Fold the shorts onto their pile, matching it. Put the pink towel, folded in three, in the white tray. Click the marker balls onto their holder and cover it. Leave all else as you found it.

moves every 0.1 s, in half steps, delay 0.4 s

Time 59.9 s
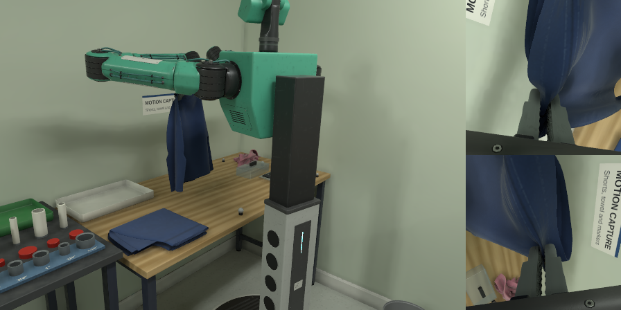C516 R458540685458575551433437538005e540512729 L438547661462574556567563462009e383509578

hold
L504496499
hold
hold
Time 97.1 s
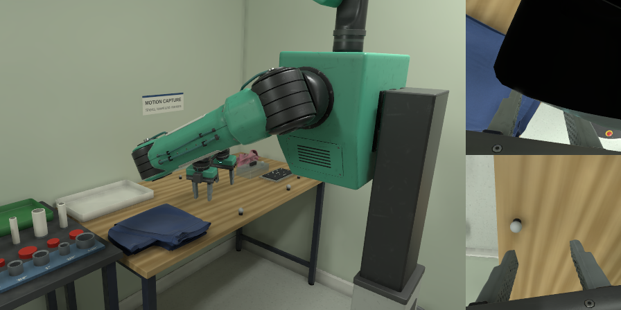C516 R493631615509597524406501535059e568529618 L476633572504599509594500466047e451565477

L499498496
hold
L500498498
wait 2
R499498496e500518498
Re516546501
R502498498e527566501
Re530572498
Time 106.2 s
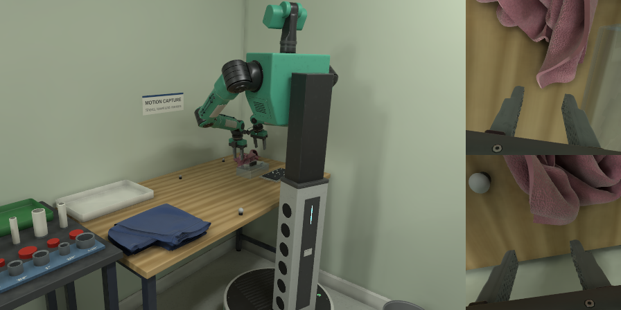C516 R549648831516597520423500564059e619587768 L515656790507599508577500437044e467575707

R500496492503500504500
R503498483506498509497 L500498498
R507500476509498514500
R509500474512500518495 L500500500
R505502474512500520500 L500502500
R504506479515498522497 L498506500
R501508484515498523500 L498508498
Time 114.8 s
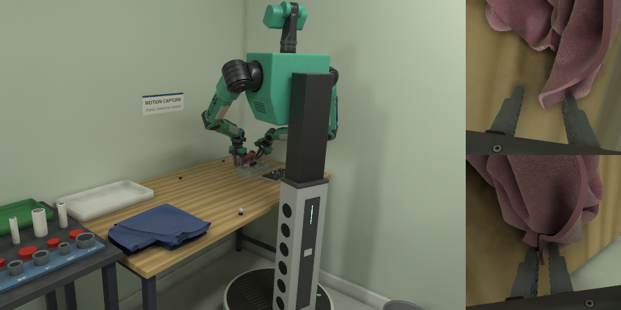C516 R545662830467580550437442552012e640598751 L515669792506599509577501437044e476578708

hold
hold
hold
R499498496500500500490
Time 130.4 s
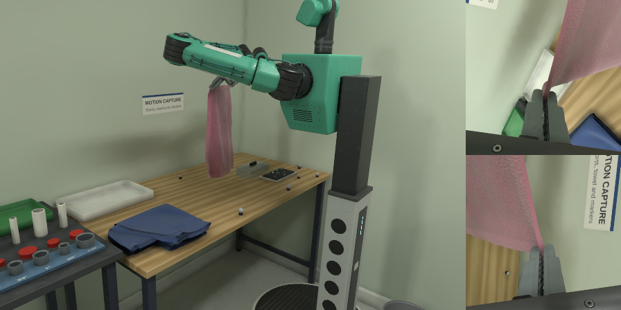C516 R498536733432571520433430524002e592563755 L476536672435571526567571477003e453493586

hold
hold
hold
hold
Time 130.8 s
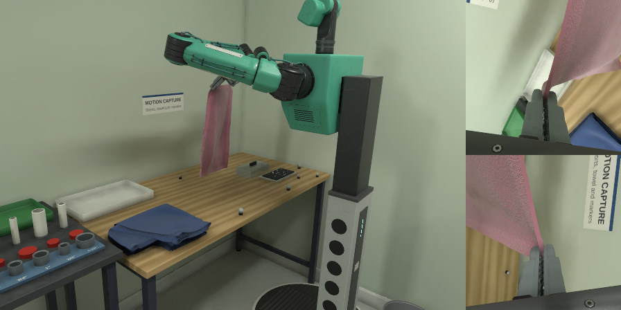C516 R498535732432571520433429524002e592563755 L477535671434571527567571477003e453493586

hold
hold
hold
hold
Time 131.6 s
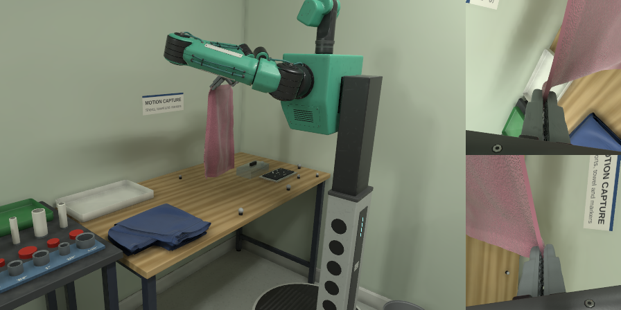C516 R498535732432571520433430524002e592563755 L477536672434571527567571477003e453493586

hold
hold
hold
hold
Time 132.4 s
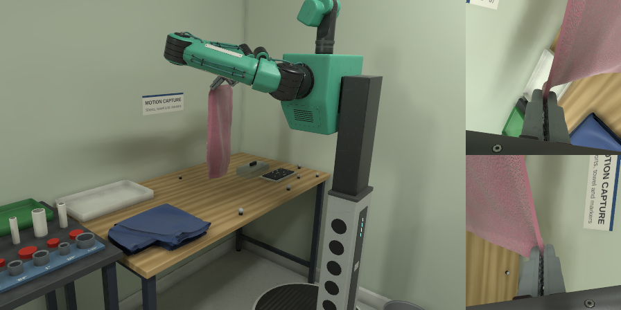C516 R498535732432571520433429524002e592563755 L477535672434571527567571477003e453493586

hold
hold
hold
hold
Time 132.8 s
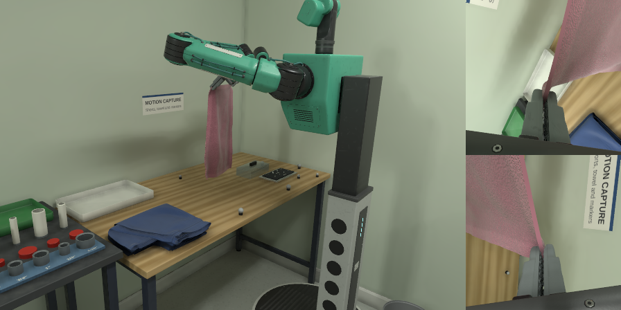C516 R498535732432571520433429524002e592563755 L477535672434571527567571477003e453493586

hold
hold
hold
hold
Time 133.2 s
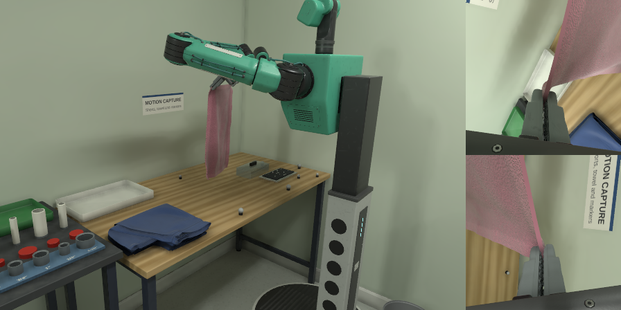C516 R498535732432571520433429524002e592563755 L477535672434571527567571477003e453493586

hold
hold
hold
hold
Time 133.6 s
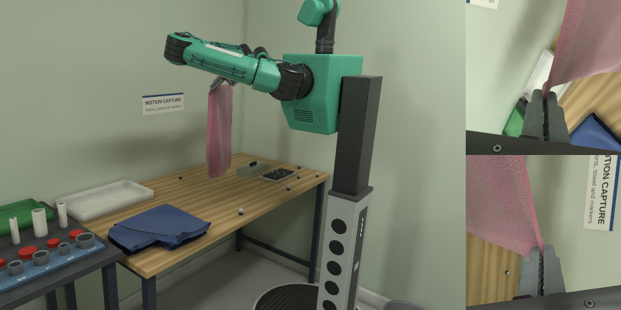C516 R498535732432571520433429524002e592563755 L477535672434571527567571477003e453493586

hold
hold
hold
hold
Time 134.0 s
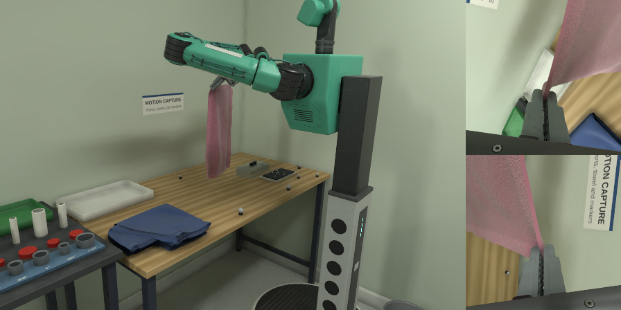C516 R498535732432571520433429524002e592563755 L477535672434571527567571477003e453493586

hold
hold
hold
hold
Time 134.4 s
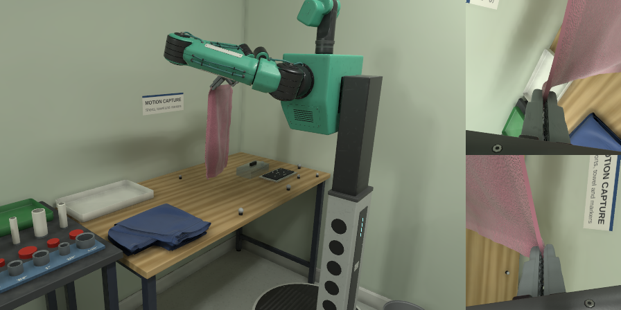C516 R498535732432571520433429524002e592563755 L477535672434571527567571477003e453493586

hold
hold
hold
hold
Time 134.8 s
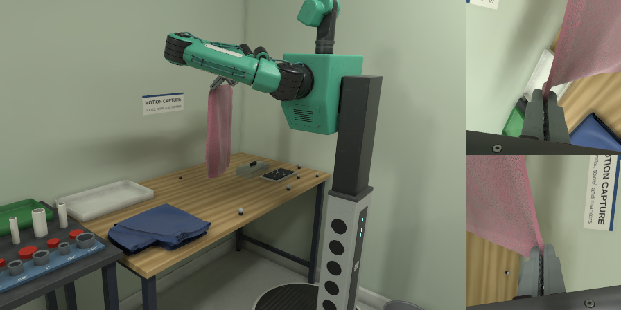C516 R498535732432571520433429524002e592563755 L477535672434571527567571477003e453493586

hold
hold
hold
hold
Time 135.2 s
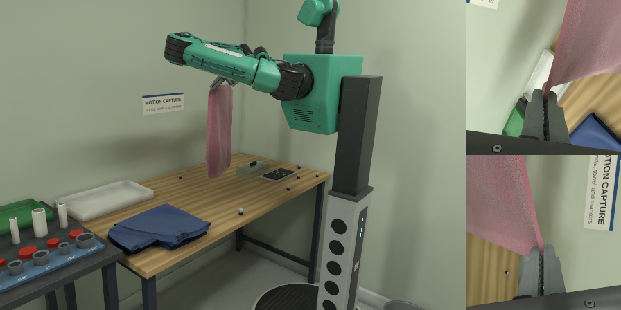C516 R498535732432571520433429524002e592563755 L477535672434571527567571477003e453493586

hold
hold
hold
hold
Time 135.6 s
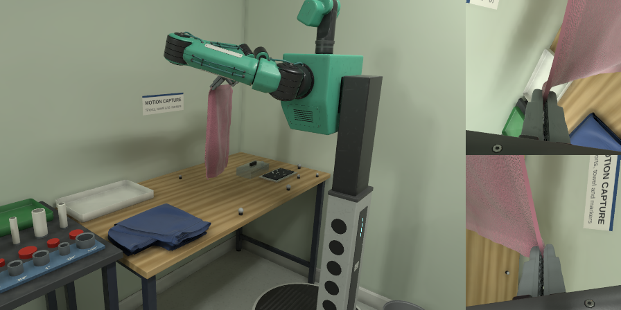C516 R498535732432571520433429524002e592563755 L477535672434571527567571477003e453493586

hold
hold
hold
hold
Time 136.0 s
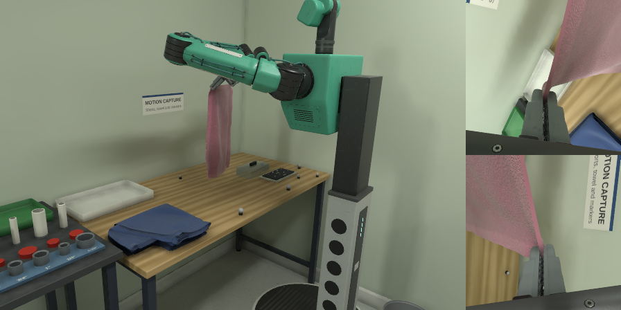C516 R498535732432571520433429524002e592563755 L477535672434571527567571477003e453493586

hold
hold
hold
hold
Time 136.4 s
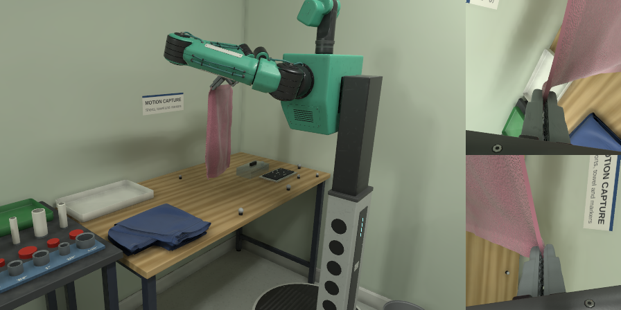C516 R498535732432571520433429524002e592563755 L477535672434571527567571477003e453493586

R501498504500502500500 L495500505500502500500
R498498511502504500500 L487502515502504500500
R495500517502508500500 L478504525502506500500
R492502522502510500500 L471504530502510500500
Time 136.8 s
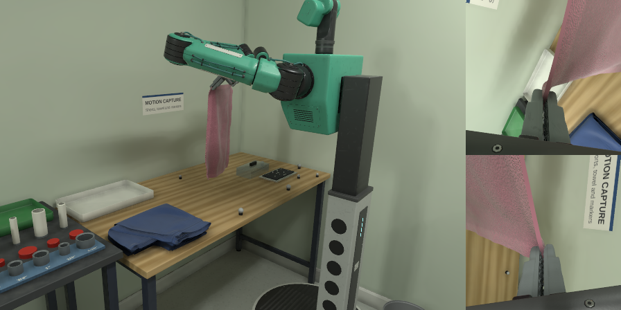C516 R498535732432571520433429524002e592563755 L477535672434571527567571477003e453493586

R491504524502510500500 L466506535504512499500
R489502527504510499500 L464508536504512499500
R489504527504512499500 L464510536504512499500
R489504527504512499500 L464510536504512499500
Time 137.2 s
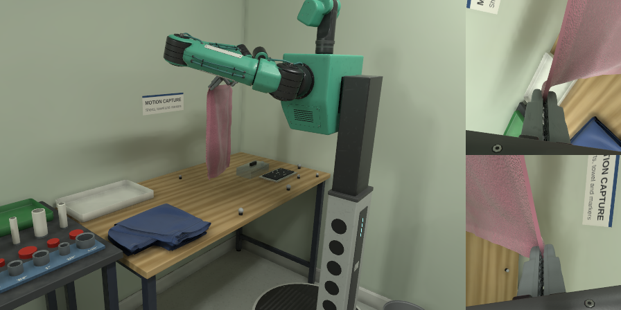C516 R498535734433571523434429525002e592562755 L474536675435571529566571475003e453494585

R487504525504512499500 L462510536504512499500e497516496
R485504526502512500500 L462510536504512499500e497512496
R482506524502512500500 L462510536504512499500
R482506522504510499500 L464512534504512499500
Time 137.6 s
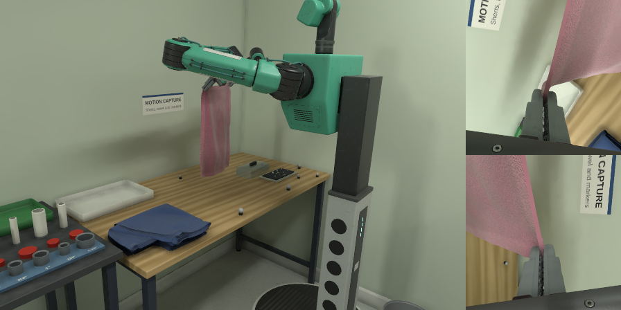C516 R495537740436571529435430529002e591561755 L466538683439571535565570471003e452498584

R480506522504510499500 L464512534502510500500
R480508520502508500500 L464512534502508500500
R478510523502508500500 L464514534502508500500
R478510523502508500500 L464516532504508499500
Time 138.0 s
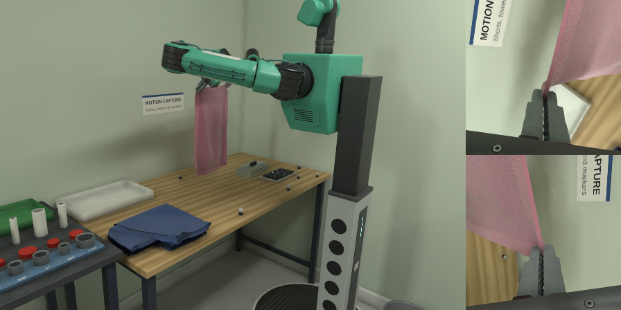C516 R491538746439571536438430534002e590560755 L458541691443571542563570467003e451501583

R478510521502508500500 L462516532504508499500e500512510
R478512521502508500500 L463518530502508500500
R478512521502508500500 L467514527502508500500
R481510518502506500500 L472512524502506500500
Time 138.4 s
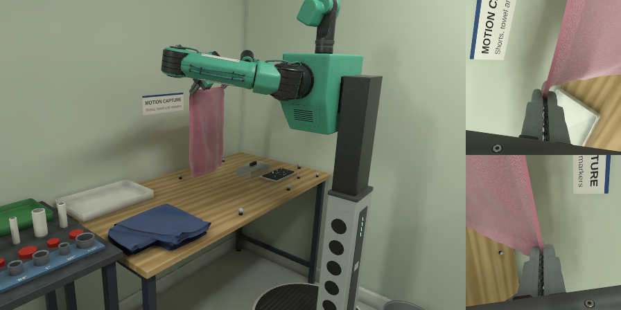C516 R486540751443571541439430536002e587559754 L449545699446571546561570464003e450504584

R488508513502504500500 L481510516502504500500
R493504507 L488506511502504500500
R498500502500502500500 L495502505
R502498500
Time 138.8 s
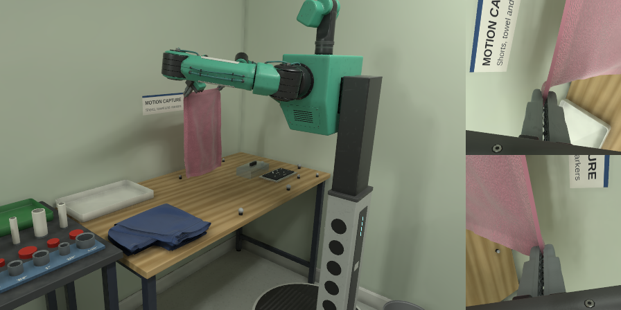C516 R480543756446571545441430539002e584558753 L441549705450570550560570461003e450507586

hold
hold
hold
hold
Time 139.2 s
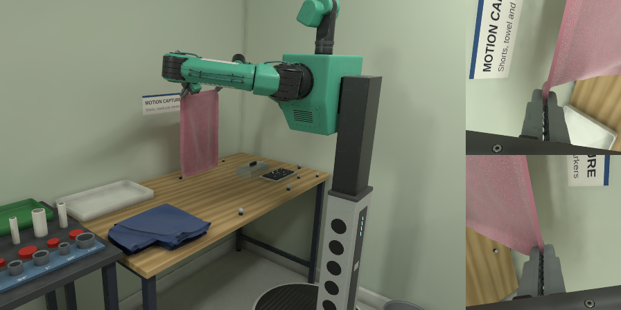C516 R478545758447571547441430540002e583558753 L437551708451570552559570460003e450509587

R502498500
hold
hold
hold
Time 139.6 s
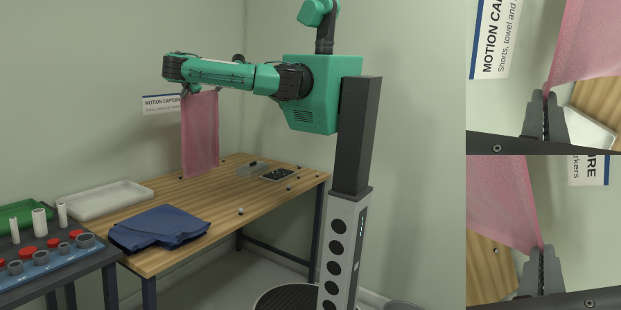C516 R478545758447571547441430540002e583558752 L437551708451570552559570460003e450509587

hold
R504512499 L504512497
R506530499 L505530497
R509548496500500502500 L507548494
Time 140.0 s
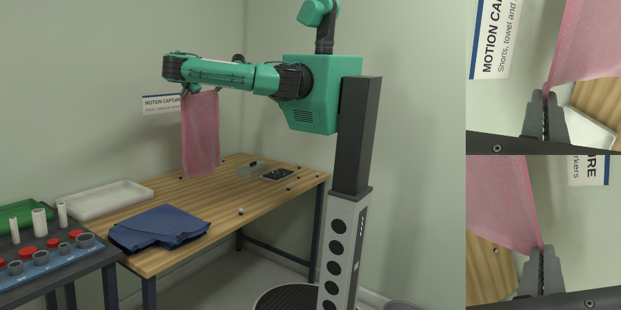C516 R478545758447571547441430540002e583558752 L437551708451570552559570460003e450509587

R511558494 L511556492498500500500
R518562488 L518560486
R527560480498502500500 L525558481498502502500e499522496
R535558472 L533556473
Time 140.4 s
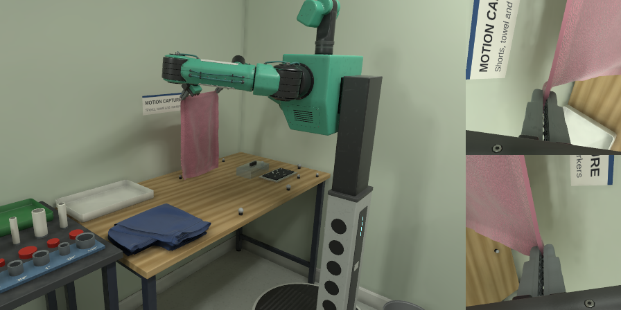C516 R478548758447571547441430540002e584560752 L438554708451570552559570460003e450511587

R542556467 L538552468
R547552462e546534487 L545550462
R552552457500502500500e548534486 L550552457
R556552454 L554550456
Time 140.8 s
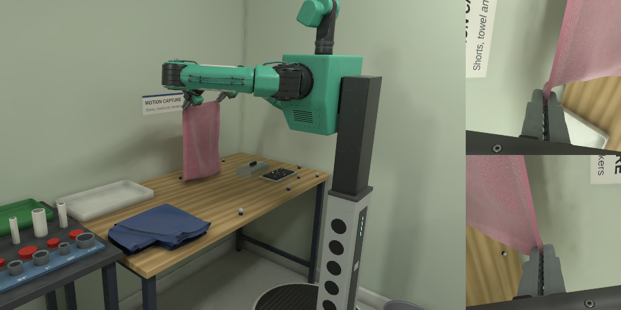C516 R481561755447571547442429540002e590568751 L441567706451570552558570459003e450516586

R558554454 L554552454498502500500
R556548456 L552548457
R554550456498502500500 L552548457
R551552459 L551550459498500502500
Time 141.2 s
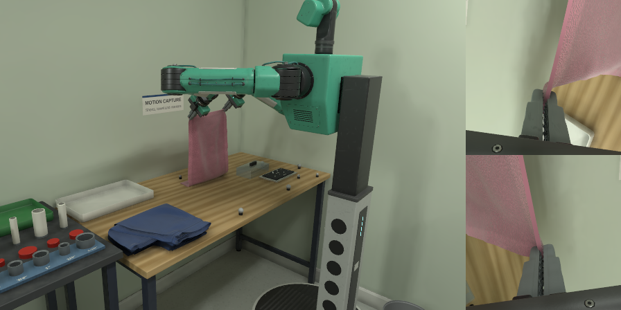C516 R490573748446570547442429541002e600576749 L450578698451570552558571459003e449521582

R549554459 L547552462
R547554462 L546552464498502500500
R548554464498502502500 L544550465498502500500
R547554462 L542552465498502502500
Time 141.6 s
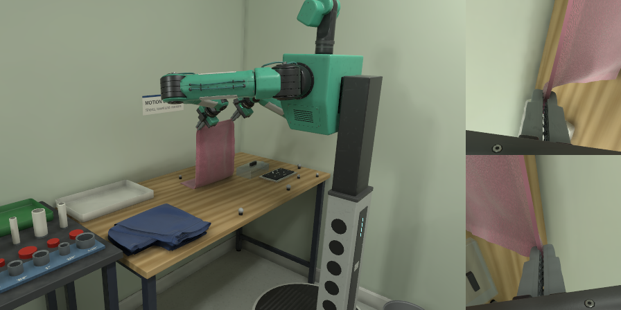C516 R502584738447571547443429542002e610584747 L461589689452570552557570458003e449528578

R547554462 L544552465498502502500e506530501
R545554462498502500500 L544550465e506530499
R546554464 L544550465498502500500
R548554464498502500500 L544552465498502500500
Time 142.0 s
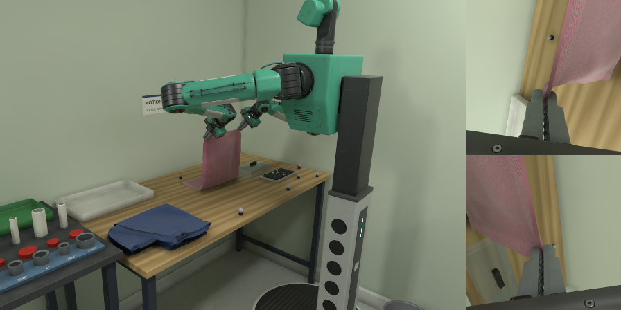C516 R512596730446570547444429543002e621590743 L470600681451570552557570457003e451536576

R547554462 L542550465
R547554462500502502500 L544550465498502502500
R545554462500502502500 L544550465
R545554462498502500500 L542552465e515536501
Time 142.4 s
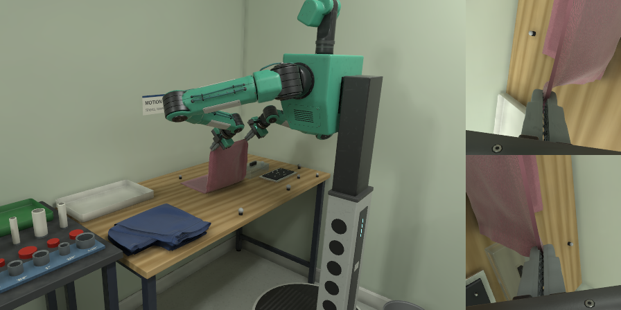C516 R520607723447571546445429544002e631594739 L478610675451570552555571456003e452544575

R546554464498502500500 L542552465498502500500
R548554464498502502500 L544552465
R547554462 L544552465498502500500
R547552462 L544550465498502502500
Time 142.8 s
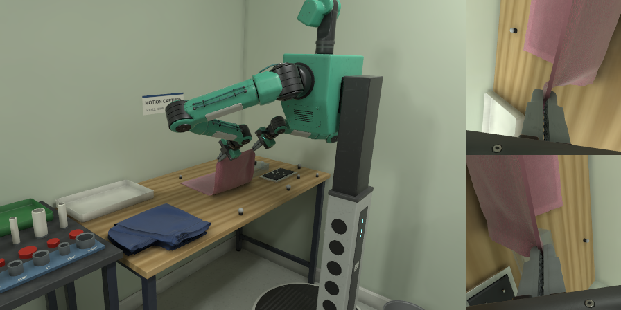C516 R531620715446570547446429545002e642597734 L489622667451570552554571455003e455553574

R545554462498502500500 L543550463e518538500
R546554464 L543552463e519538502
R547554462498502502500 L544552465498502500500
R548554464 L544550465
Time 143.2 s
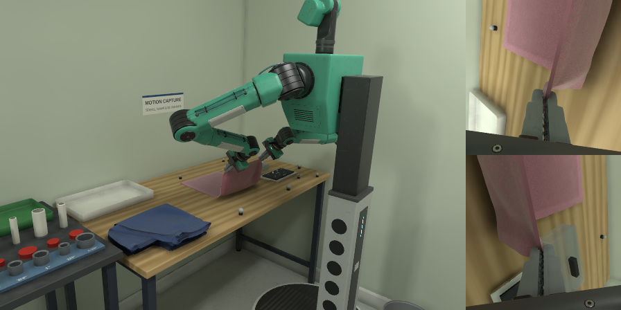C516 R541632707446570547447429546002e651599728 L498634660452571552554570453003e459562573

R547554462500502500500e528500478 L543550463498502502500
R547554462500502500500e524500479 L543550463
R545552462498502500500e524502477 L542550465
R542548467e522504479 L538546468498502500500
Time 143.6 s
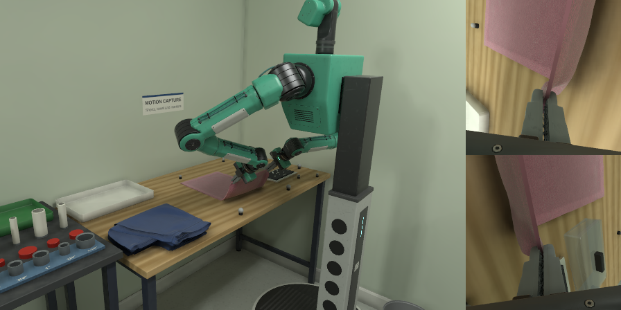C516 R550644699446570547448429548002e660600723 L507645652452571552552571452003e463571573

R537542470498502502500e519502482 L533540471
R528530478 L526530478
R520520486 L517520484
R513512491 L508510490
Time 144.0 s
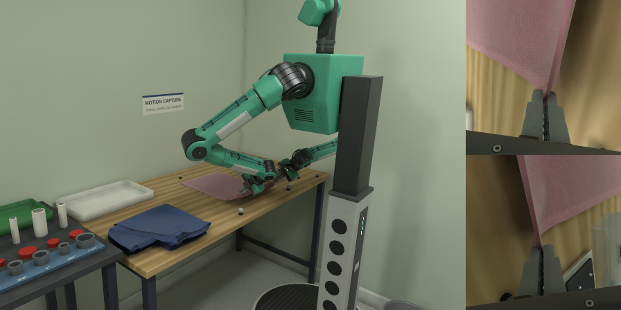C516 R559654692447570547449429548002e665600718 L515655646451570552551571452003e470579573

hold
hold
hold
R500498500500500500517 L502498498500500502517
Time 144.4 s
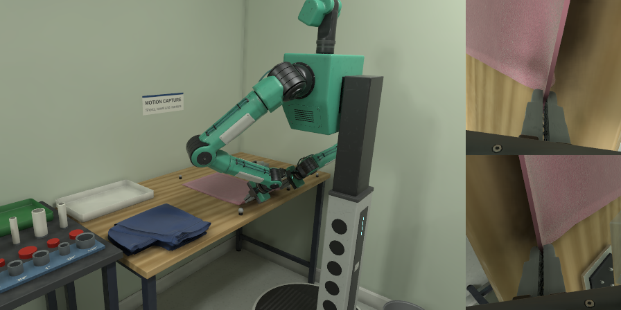C516 R566663686446570547450429549002e669601714 L521663640452571552551571451003e474584572

hold
hold
hold
R504496497500500500510 L504496499500500500510
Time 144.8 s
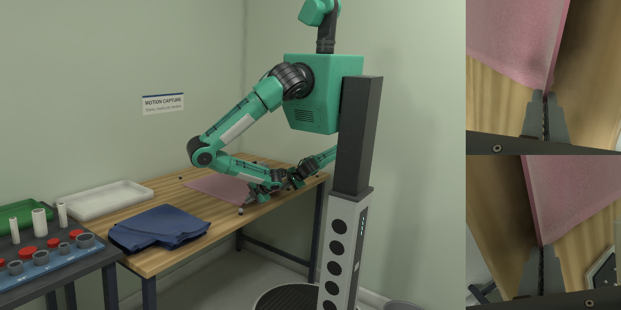C516 R566664686446570547450429549002e669601714 L522663640452571552551571451003e474585572

R509490492 L509492494
R509490492 L509492492e503504487
L505494495e503502487
Le501500494
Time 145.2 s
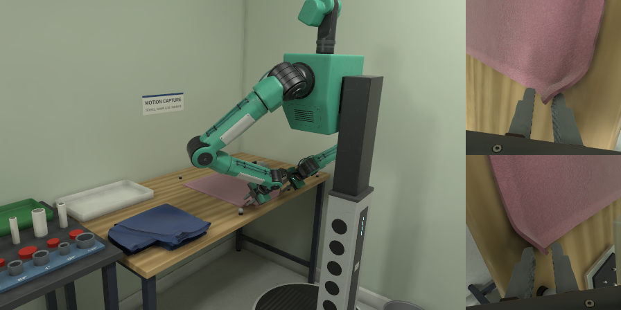C516 R566663686446570547450429549029e669601714 L522663640451570552550571451029e474585572

hold
hold
hold
hold
